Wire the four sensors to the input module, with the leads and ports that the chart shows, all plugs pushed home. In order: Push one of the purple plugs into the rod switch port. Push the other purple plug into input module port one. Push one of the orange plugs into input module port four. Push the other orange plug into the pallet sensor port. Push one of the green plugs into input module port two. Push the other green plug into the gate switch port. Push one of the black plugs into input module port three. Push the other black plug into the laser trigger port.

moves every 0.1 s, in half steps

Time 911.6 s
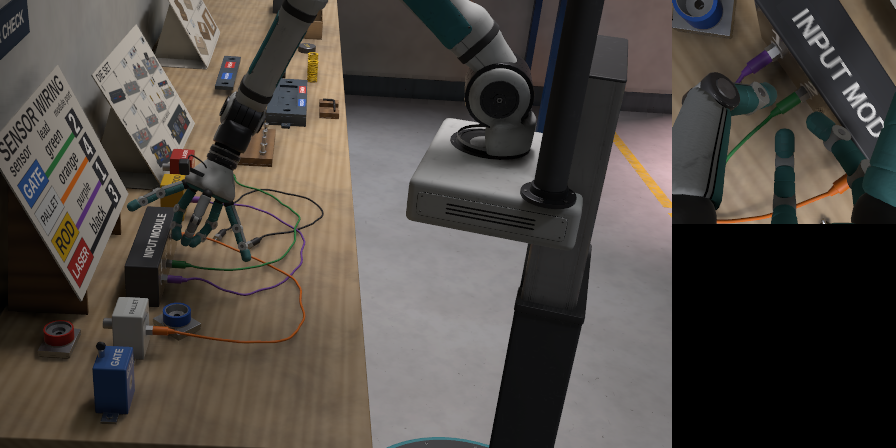C527 R446701618464583457489542590034t500477647i612463629m518522647r486520647l387463629e521562637

R535426563502512495500m496497500
R524454598504518490500m495497499
R515474619505524487500
R511486624505528487500
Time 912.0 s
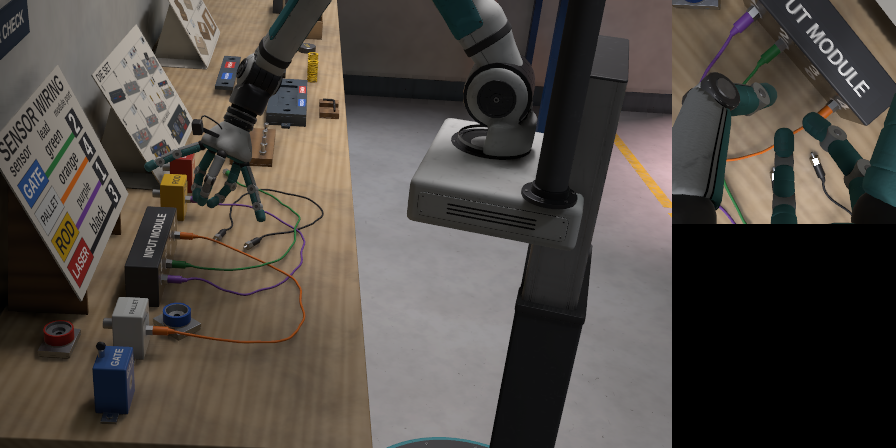C527 R451690636464586464503540592031t500477647i613463629m514519647r487519646l387463629e532554642

R511492624505530487500m499499500
R512496623505532485500
R512498623504534483500
R512500623504534483500
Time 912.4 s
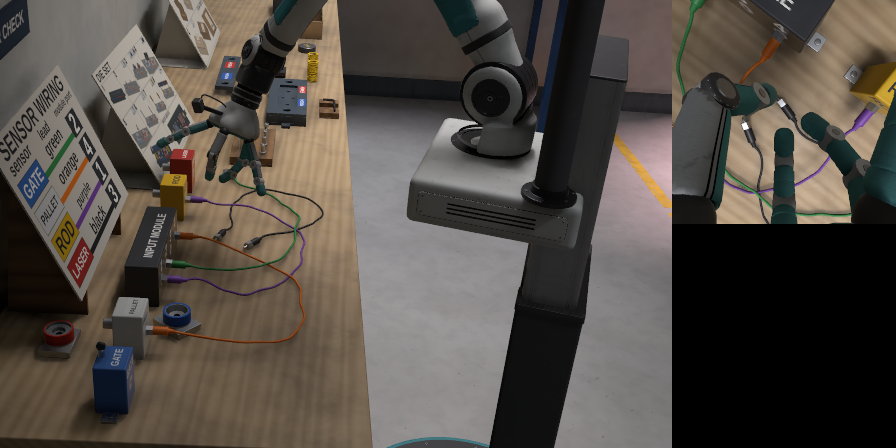C527 R453689662466590474528536589030t500477647i613463629m513519647r487519646l387463629e534554650

R511498624504534483500
R511498624503534481500
R510498622501534482500
R510500622502534484500
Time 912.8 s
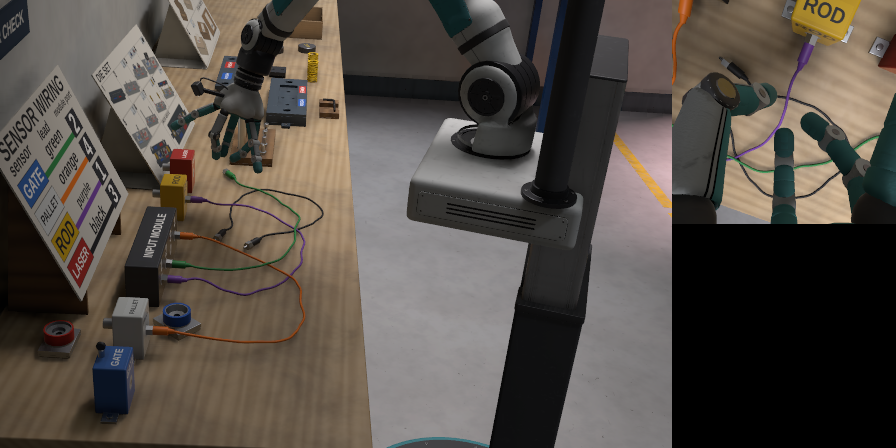C527 R455689689473595483553530579030t500477647i613463629m513519647r487519646l387463629e533558660

R512506621500532485500
R511514619498530486500
R510530617499528487500
R511544608499524487500
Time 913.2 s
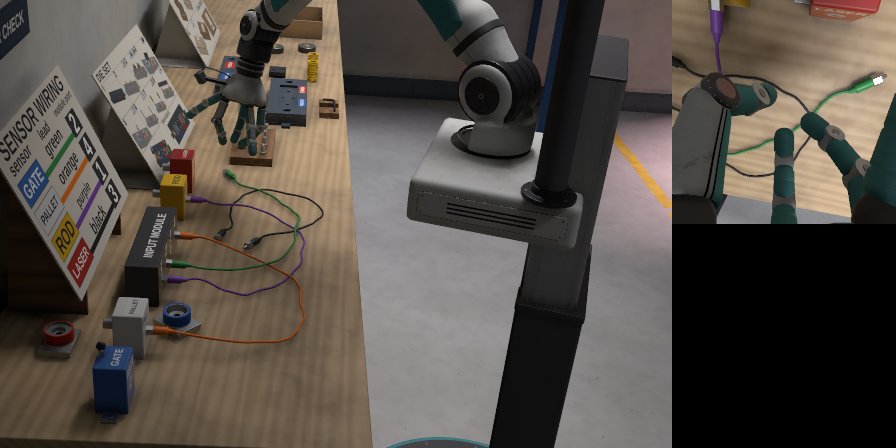C527 R457693714480597487572524565030t500477647i613463629m513519647r487519646l387463629e530568671

R509550589499518492500
R507548569500512494500
R505536543501508497500
R504522524
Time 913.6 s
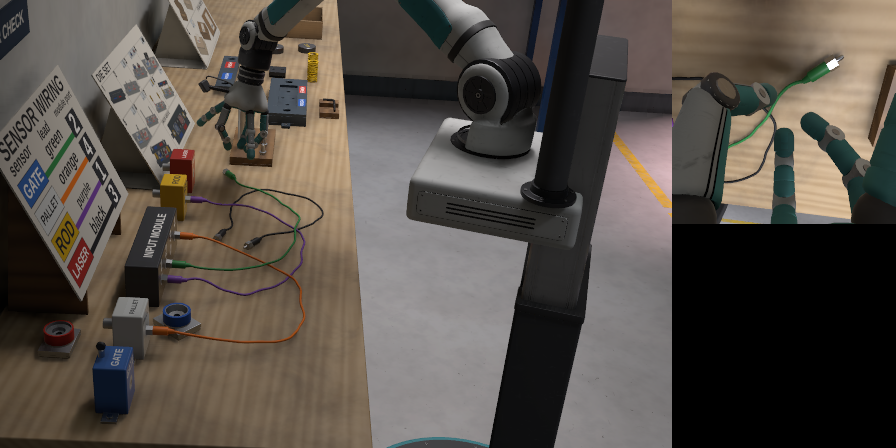C527 R458703730484598487580521557030t500477647i613463629m513519647r487519646l387463629e527580681

R502508510
hold
hold
hold
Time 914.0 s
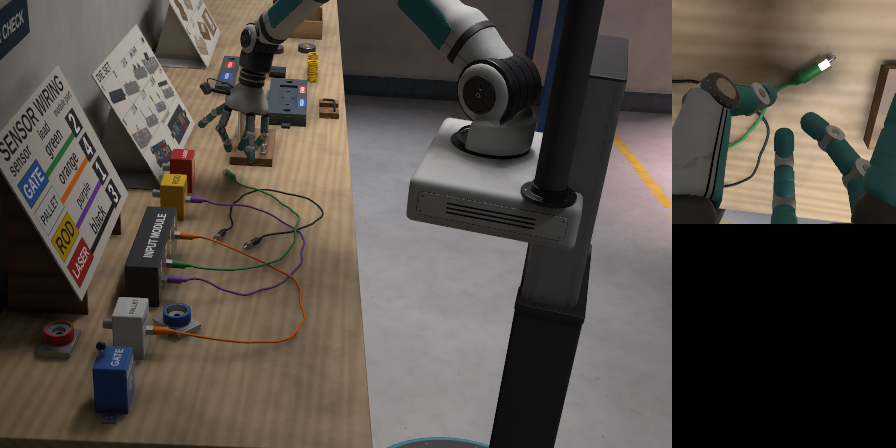C527 R458704732483598488580521556030t500477647i613463629m513519647r487519646l387463629e527581682

R497506503
R495518509
R490532517500498500500
R488544522
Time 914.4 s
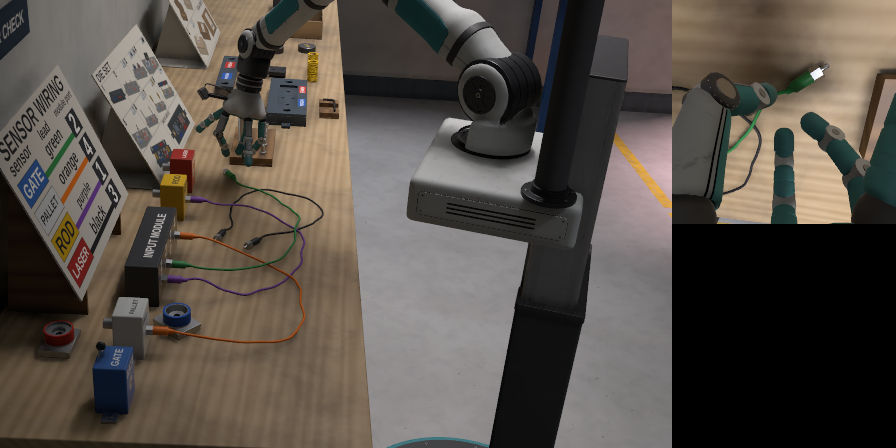C527 R456709734484598488580520557030t500477647i613463629m513519647r487519646l387463629e526586684

R487550521500498500500
R491552515501498502500
R497546508
R499536503
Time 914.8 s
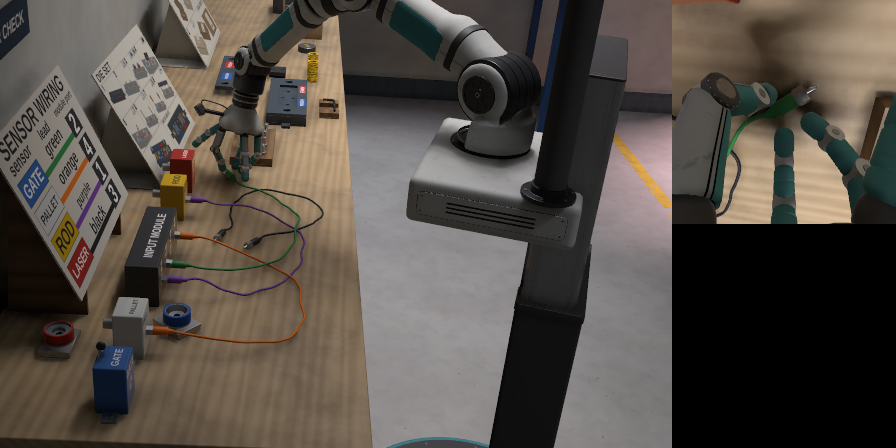C527 R455720737483598487579521558030t500477647i613463629m513519647r487519646l387463629e523596687

R500524500
R502514499t500502500m499498500r501499500
R504506498t500505500m497496500r503496500
R503504497t500505500m497496500
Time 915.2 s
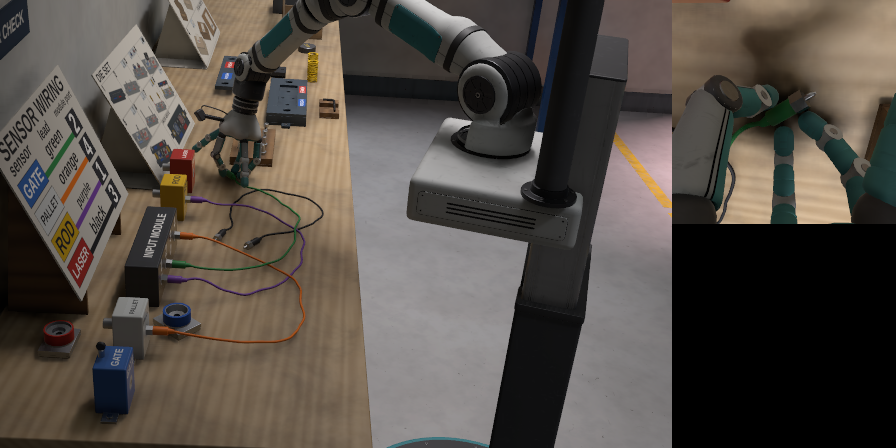C527 R454723738483598488579521558024t500480647i613463629m512516646r488516646l387463629e522599688

R501504497t500505500m497496500r503497500
R501504497t500505500m497497500r503497500
Rt500505500m497497501r502497501
Rt500501500m500501501r502497501
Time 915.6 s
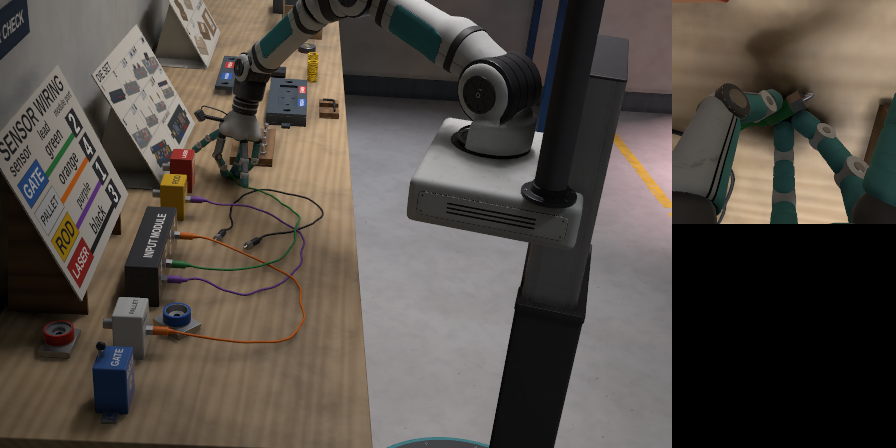C527 R454723738483598488579521558014t500484648i613463629m508512647r491512646l387463629e522599688

Rt500500499r502497500
Rt500507497i500500501m497496498r502497498
Rt500509496i498501502m497496498l502501502
Ri497501503m497496498l503501503
R503500497i495502504l504501503
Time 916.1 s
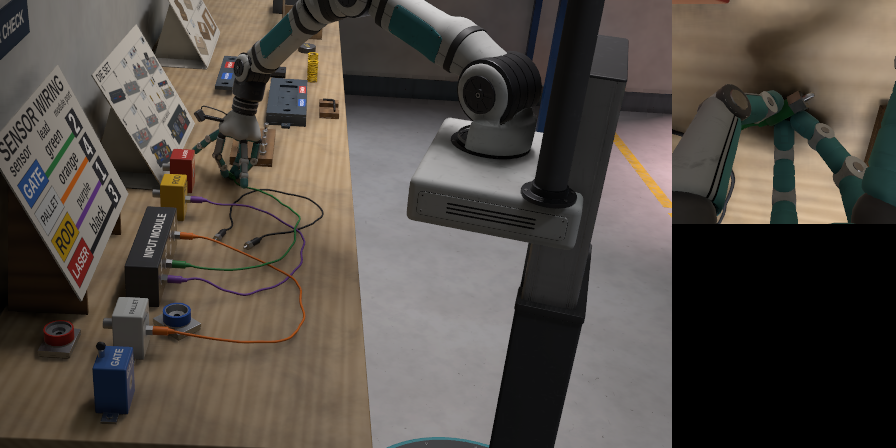C527 R454723738483598488579521558012t500485647i611464631m508512646r492511646l389464631e522599688

R502486495t500507497i496501504m498496498r502497498
R501468493
R500438489501498502500t500505498m499495498l502501502
R500414485503496501500t500504498i500500499m498495498r502496498
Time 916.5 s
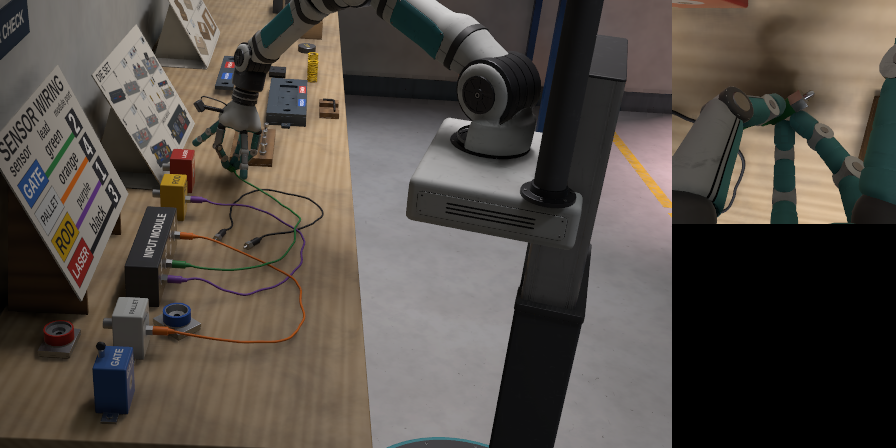C527 R454714736482598488578521559010t500488646i608465634m507511646r492511646l392465633e523594686

R501396478503494501500t500505497m497494497r503495497l503501502
R500392470501492502500t500506496i501500499m497493496r503494496l503501502
R500400454500492504500t500507496i502500499m496493495r504493496l502501502
R503414434500492504500
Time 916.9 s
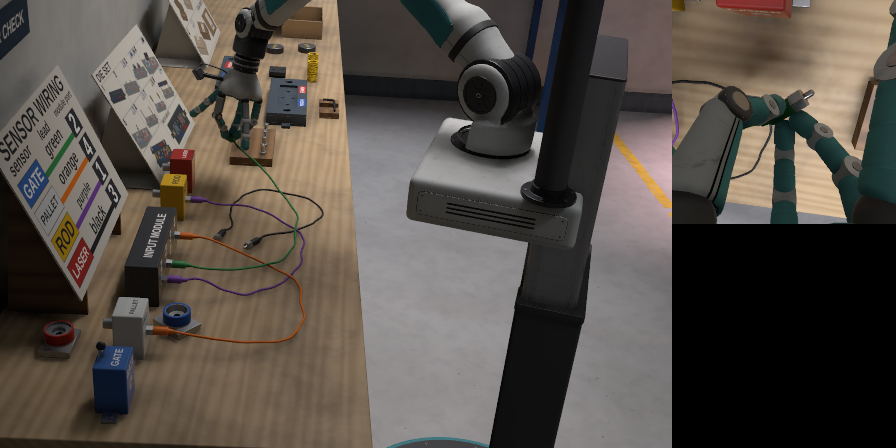C527 R454693728481597489574522563009t500488646i606466635m507511646r493511646l395466636e528577679

R504436412502490504500t500508496i502499498m495492495r504492496l502501502
R502456397502488504500t500509495m495491495r505492495l501500501
R504474390502488506500t500510494i498500501m494490494r505491494
R504482390500488506500t500510494i497501503m494490493r506491493
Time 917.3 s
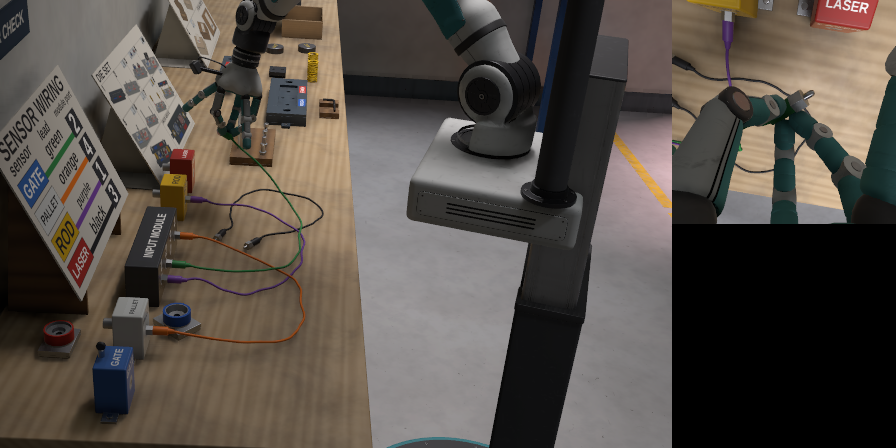C527 R454685706478597489568523569008t500489645i606465635m507510646r493511646l395466636e532563666

R505486387500488506500t500511494i496502503m494489493r506490493l499500499
R503486388500488506500i496501503m493488492r507489493
R505486387500486506500t500512493m493488491r507488492
R506488389500486506500t500513493i497501502m492487491l499499499
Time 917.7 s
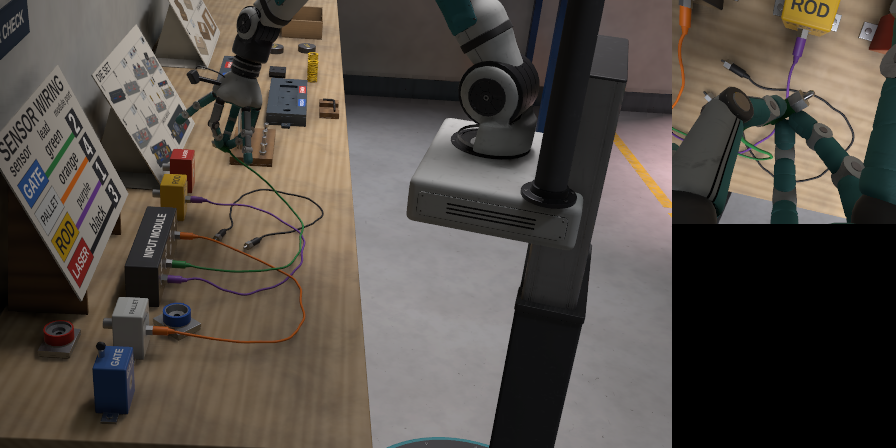C527 R455682682474596488560526576008t500489645i602467638m507510646r493511646l397467638e536554654

R506488389500486506500t500513492m492486490r508487491
R504486390499486507500
R504486390499486509500t500514491i497501502m491485489r509486489l498500499
R504486390499486509500t500515491i497501502m490484488r509485489
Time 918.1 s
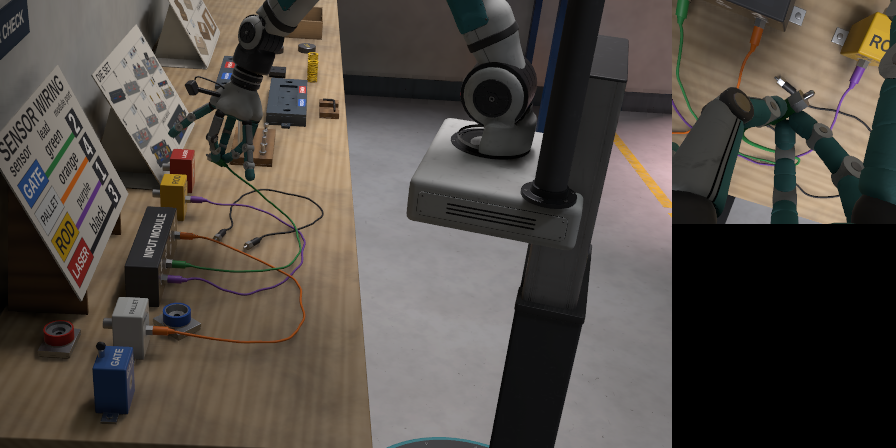C527 R455680658470594486550528582008t500490645i599468640m507511646r494511646l397466638e541549644

R506486389499484507500t500515490i497501502r510484488l499500499
R506486389499484507500t500516490i497501501m489483487
R504488390499484509500i498501501m489482486r510483487l501500501
R504488390499486509500t500517489i497501501m488482485r510482486l504501502
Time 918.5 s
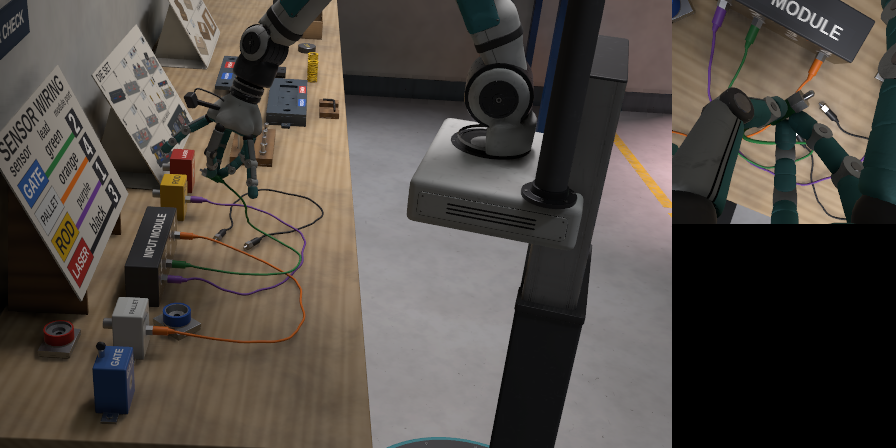C527 R456678634467593483539530587007t500490645i596469641m506511646r494511646l397466638e545545635

R506486391499486509500
R506484391499484507500t500518488i497501502m487480484r511481485l503501502
R505486392497484508500m487480483r512480484l505502503
R504486390497484508500t500519487i498501501m487479482r512480483l506502503
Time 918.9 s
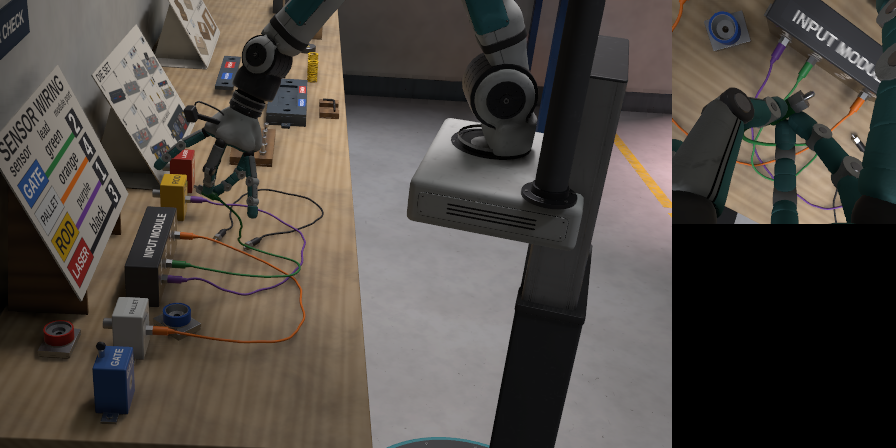C527 R456675610464591479527532591007t500490645i593470643m506511646r494511646l403468641e548544627

R504486390498484510500
R504488390498486510500t500520486i498501501m486478481r513478482l504501502
R504494390497486508500i498500501l504501502
R500498392497486508500
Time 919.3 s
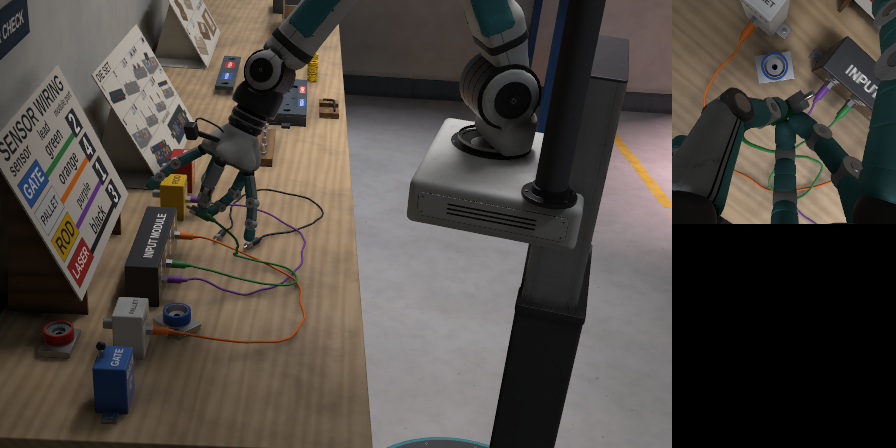C527 R456674586461588474516534593007t500491645i591471644m506511646r494511646l409470644e549544621

R496508393497486508500
R496518391496486506500
R492528393498486505500t500519487i499501501m486477480r513478481
R489534396499488507500
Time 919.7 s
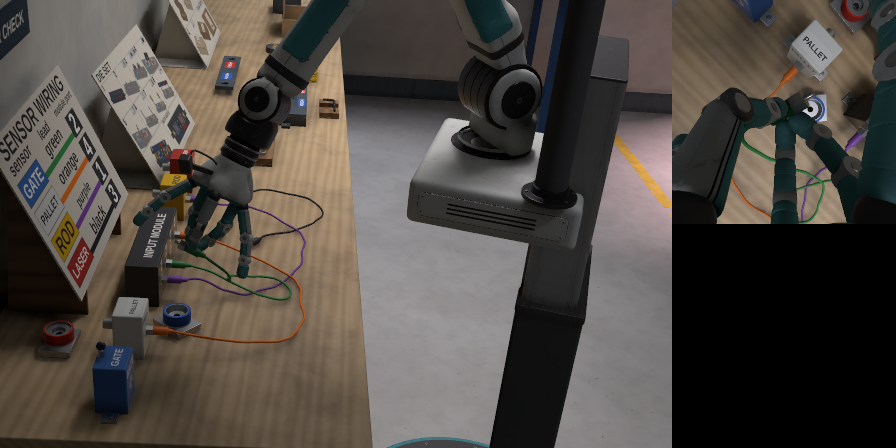C527 R455679563460586469505536593007t500491645i590471645m506511646r494511646l410470645e543548612

R488538399497488508500
R489538401496488506500
R489540401496488506500
R487542401496490506500
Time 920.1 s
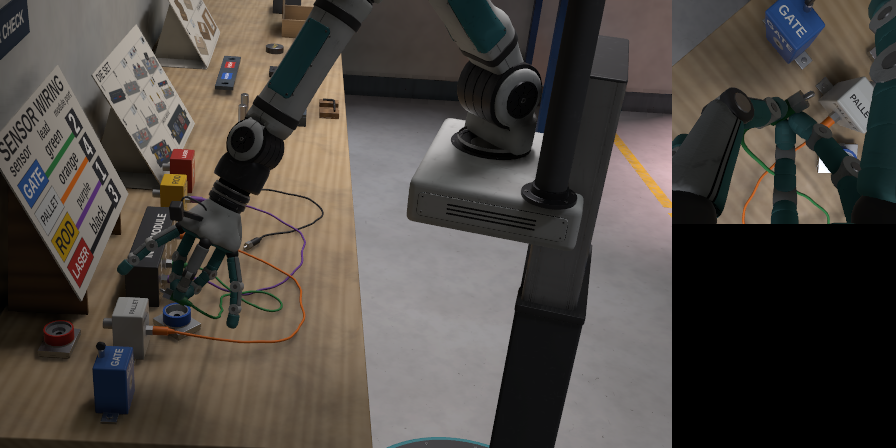C527 R452688541459584464495537593007t500491645i590471645m506511646r494511646l410471645e535556600

R485546413498492505500
R486550426498492505500
R487550449497494503500t500518488i499500500r514477480l501501501
R490544476497496503500
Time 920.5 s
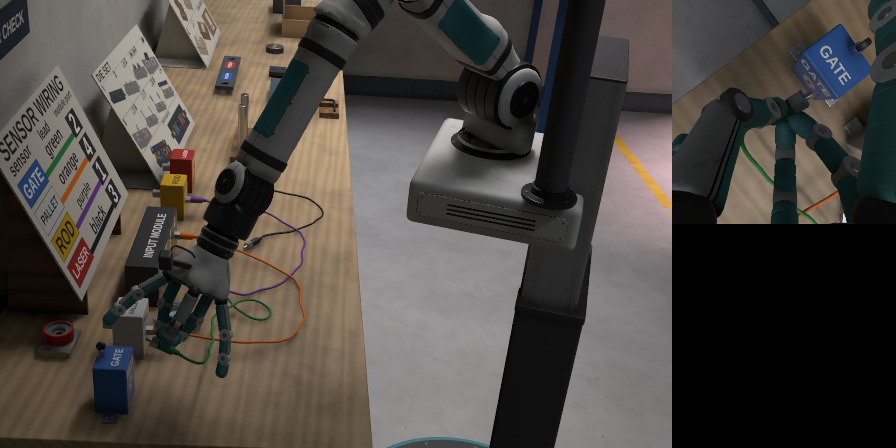C527 R450699527459583462490538592007t500491645i589471645m506511646r494511646l410471645e528567589

R491538493
R492538497497498503500
R493546499497498503500m485477479
R492554501
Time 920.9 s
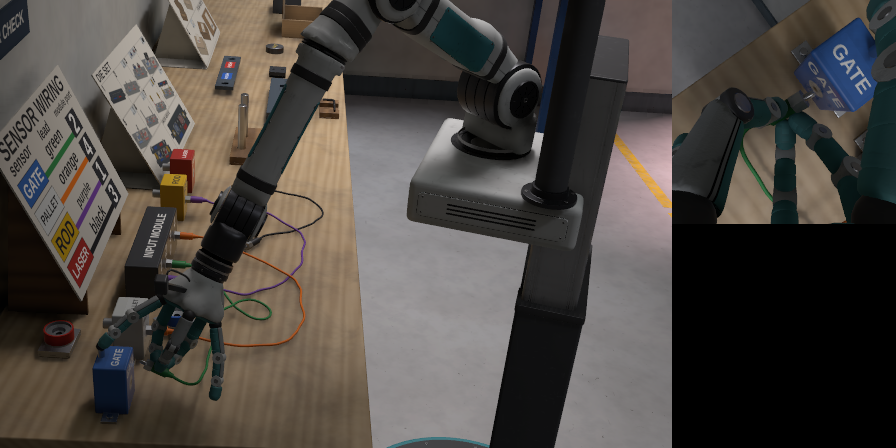C527 R448709526459582460488539591007t500491645i589471645m506511646r494511646l411471645e523574586

R493554503
R494546502
R498532501
R501514502t501517489m485476479
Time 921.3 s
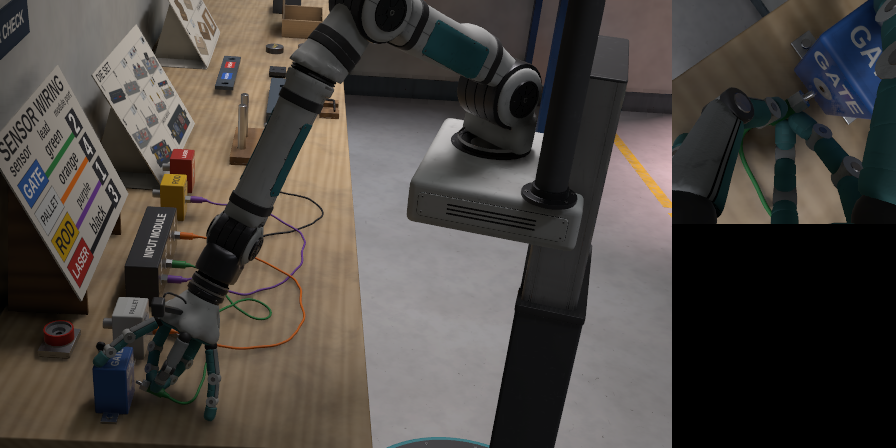C527 R446717526458581460488539591007t500491645i593468643m506511646r494511646l411471645e519581584

hold
hold
R503510501
R503514501
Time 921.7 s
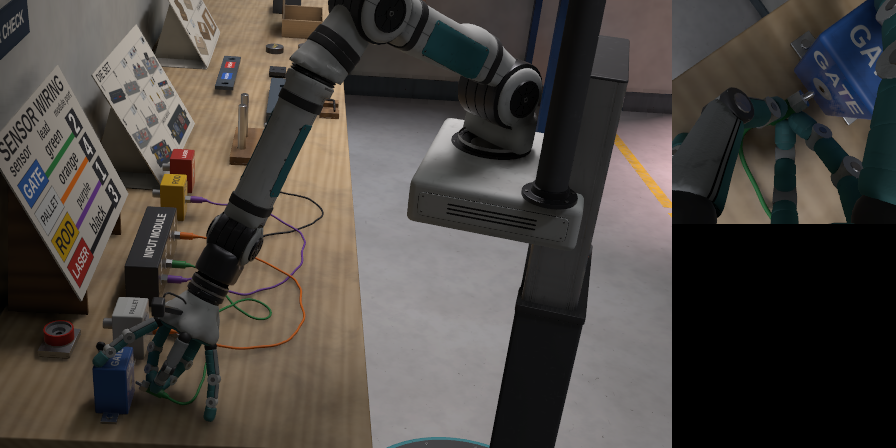C527 R446718526458581459488540591007t500490645i593468642m506511646r494511646l411470645e519582584

R503516501502500499500
hold
Rt500524482i495504503m487480483r513481484
hold
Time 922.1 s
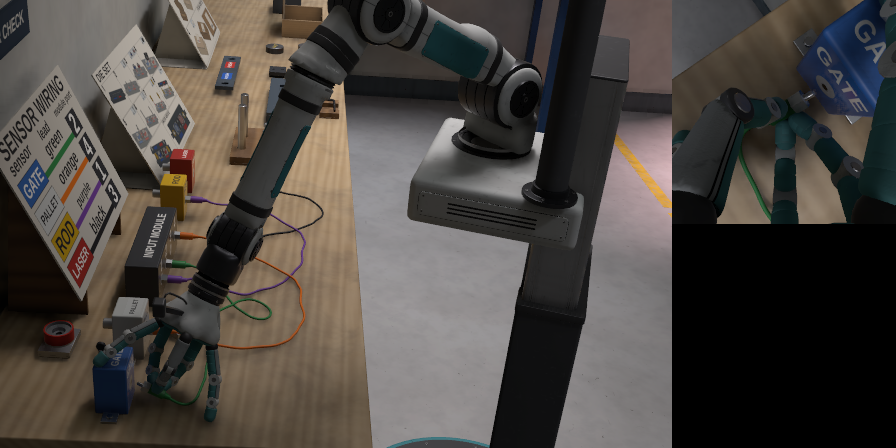C527 R446718526459581458487541591007t500491644i596467641m506511646r494511646l413468646e518582584

hold
R492514501t500521484i495504503
R484516504
R482516503
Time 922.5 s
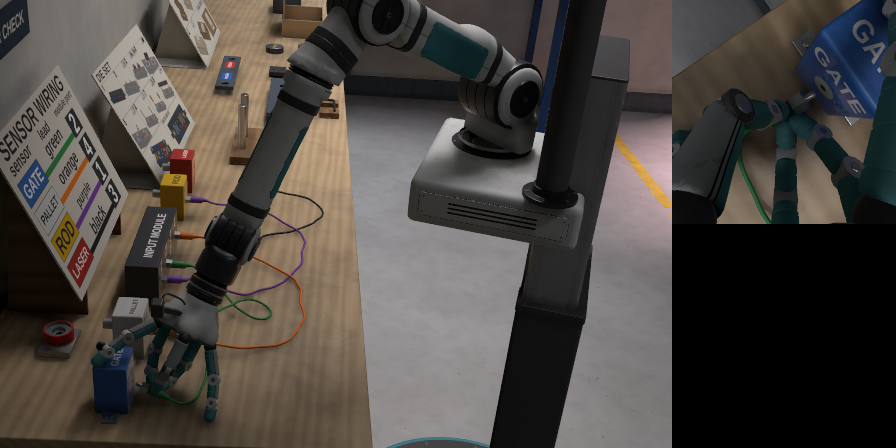C527 R446719526460581458487541590006t500492643i597465640m506512646r494512646l411466645e518583584

R482516503
R481514501i495505503
R481512501
R483508501
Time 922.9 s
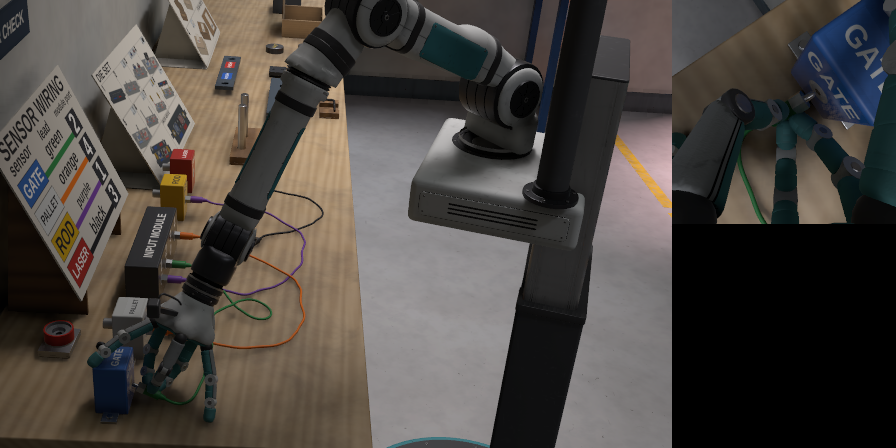C527 R444719526460581457486541590006t500493643i597464640m506511646r494512646l407464643e517584584

R486504502507504501500i497505503l503506502
R490498502508502499500
R493492505510502498500
R495488504510502498500
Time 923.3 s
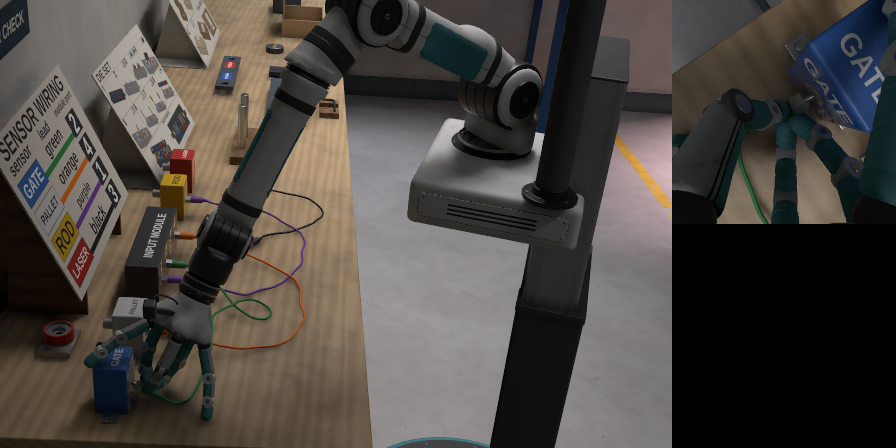C527 R444718526461583461487537592006t500493643i597465640m505512646r494512646l409468644e517583584

R497490503508502499500i495505504r512479483
hold
R498492505
Ri494504504m489478483r513480483
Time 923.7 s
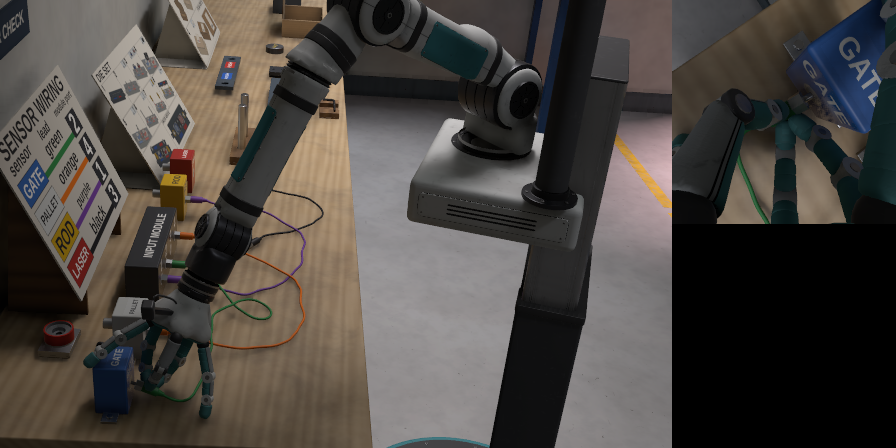C527 R444717526461584463487534593006t500493643i596467641m505512646r494512646l410470645e518582584

hold
hold
R498492505500500500500
R497488508497498499500
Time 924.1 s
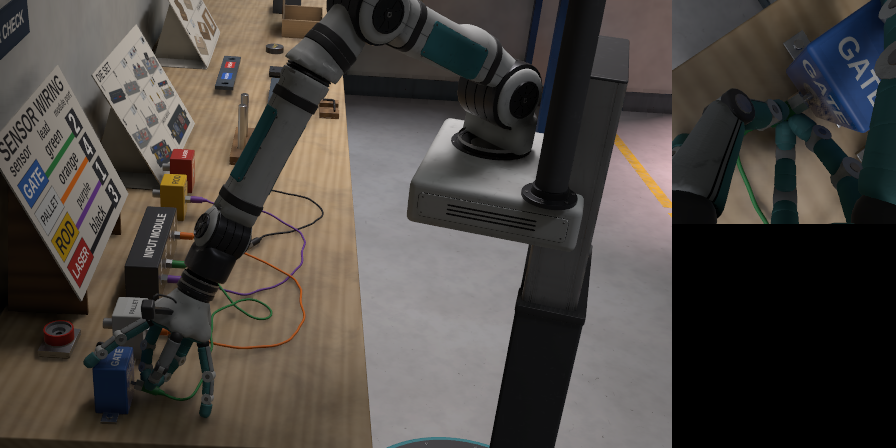C527 R444717526461585463486534593007t500493643i596467642m505512646r494512646l410470645e518582584

R495486509497498499500
R495484509498498501500
R495486509496498502500m490479484r514480483
R495488509496498502500
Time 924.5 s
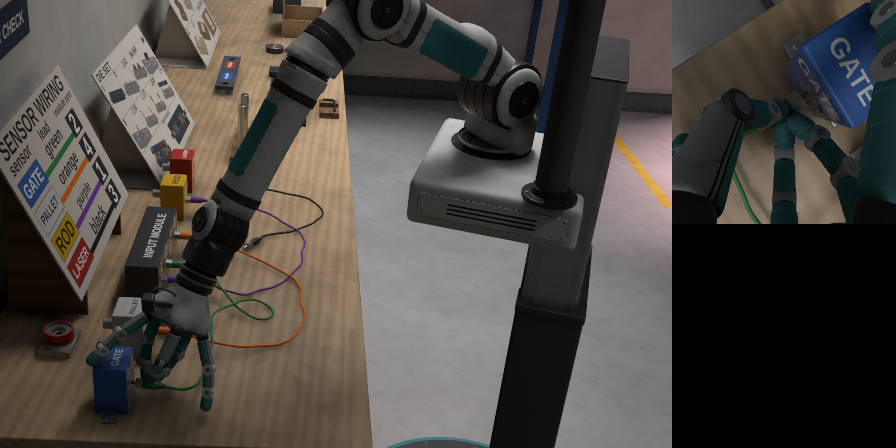C527 R443715527463584460484536592006t500492644i591469644m504511645r493511646l410470645e518581586

hold
Ri499502500m489480484r513481484
R495492504
hold
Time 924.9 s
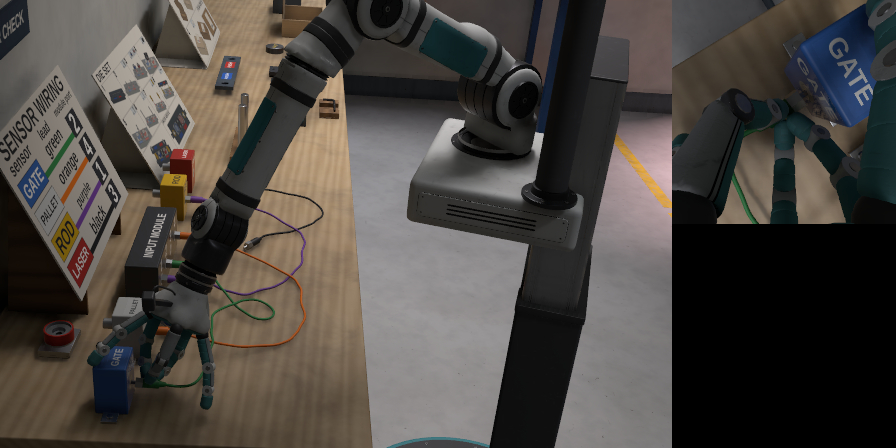C527 R443715527463584460483536592006t500492644i589469645m504511645r493511646l410470645e518581586

hold
hold
R494492502
R492492501
R487492501
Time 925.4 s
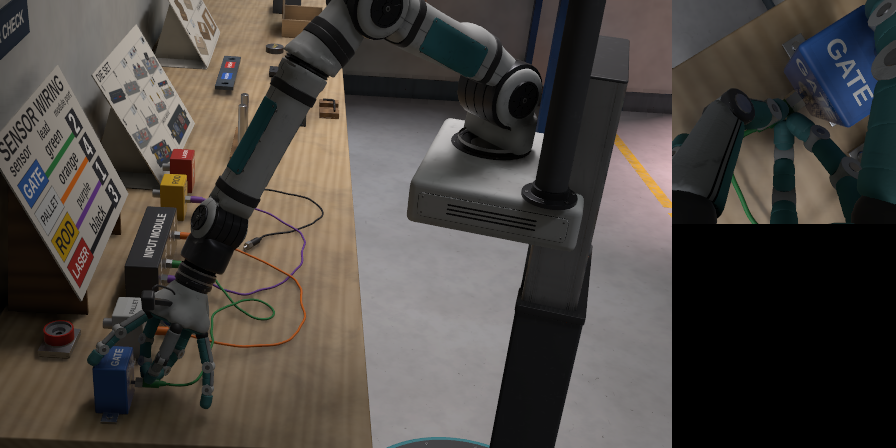C527 R443715527463584460483536592005t500492644i588469645m504511645r492510646l410470645e518581586

R486492502
R483492501
R481494501
R479496502498502501500
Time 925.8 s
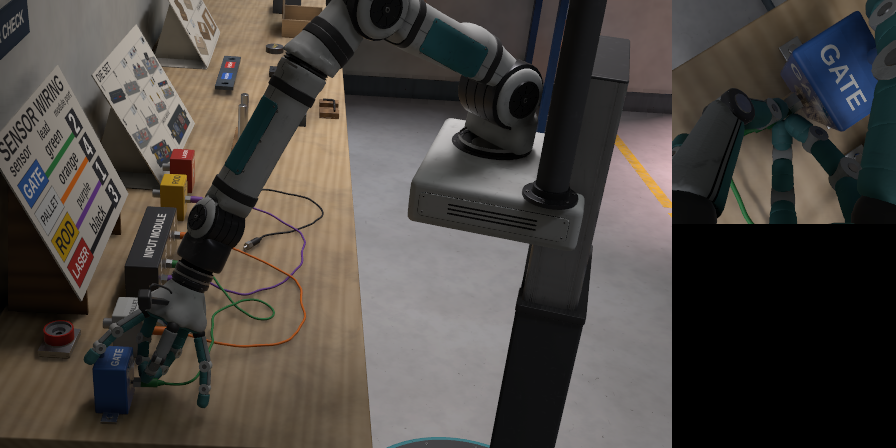C527 R442714527464584460483536592005t500491644i589469645m502510644r491510646l410470645e517581586

R477496501
hold
hold
hold
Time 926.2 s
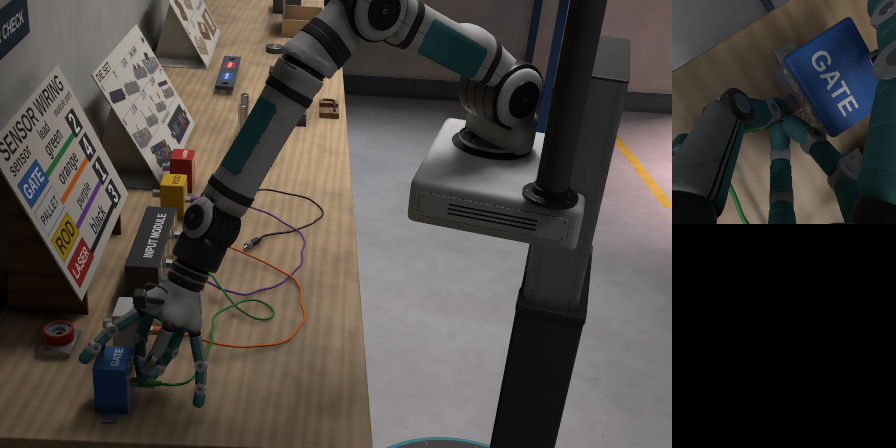C527 R440714527464584460483537591006t500491644i589469644m500510644r489508646l410470645e517582587

R486496504
hold
hold
R484496502
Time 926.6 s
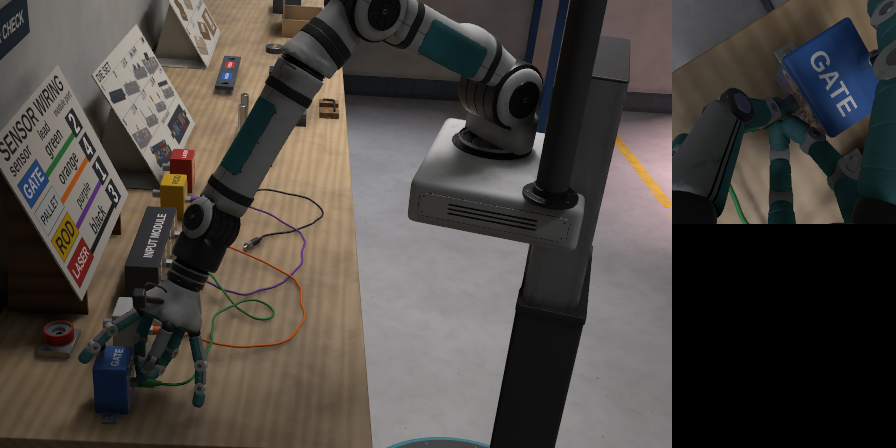C527 R440714527464584460483537591006t500491645i589469644m500509643r489508646l410470645e517582587

Rt500521484i501502500m493485488r516484485l499500500
R491496504t500510492i505500498m499493495r510492492l490497495
R497496503t500496500i514497493m507503502r502502499l484495490
R500496504t500490502i514497492m510508504r499507501
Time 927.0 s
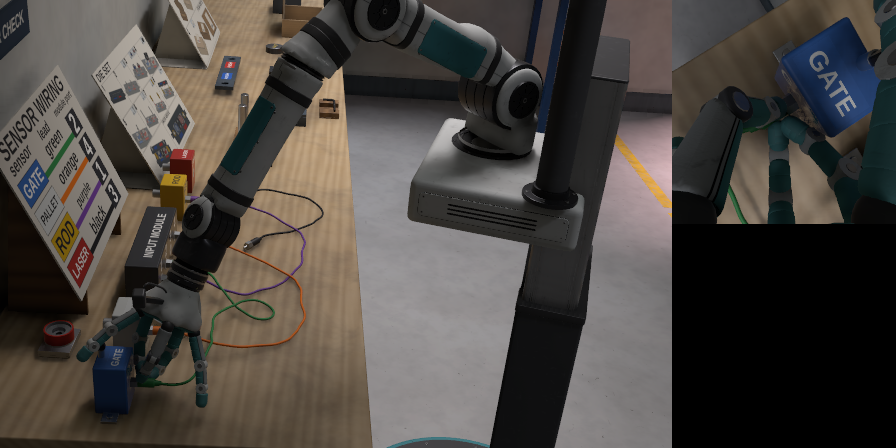C527 R440714527463584460484537592006t500490644i596468642m500509642r488508645l402468641e517582587

R502492504t500492503i518495486m510508505r500505502l488496491
R505484502t500490502i511497491m513510504r499507501l491497493
R510466502i510497491m515511504r499506501l493498494
R516444502m515510503r499505500
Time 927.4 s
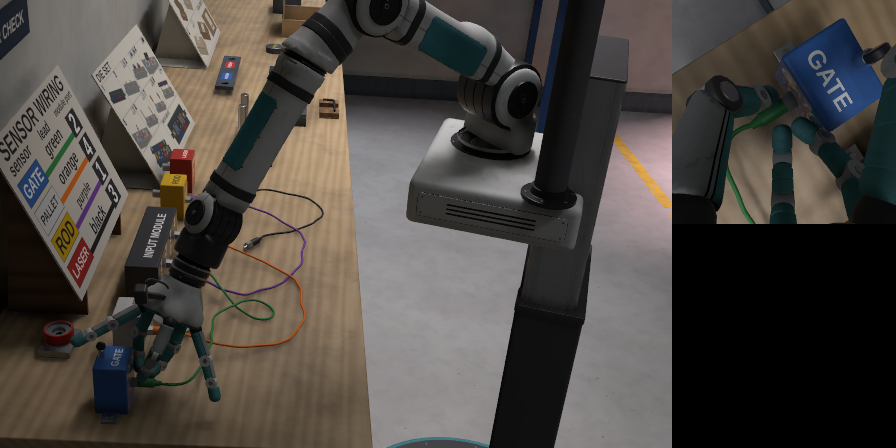C527 R441712528463584460484537592025t500478647i611464631m507519645r487516646l389464631e518579587

R528424505500498500500i502499498m514507503
R540408513502496499500m512503502
R547412539503494497500m504498500
R542432575502488495500m496495499
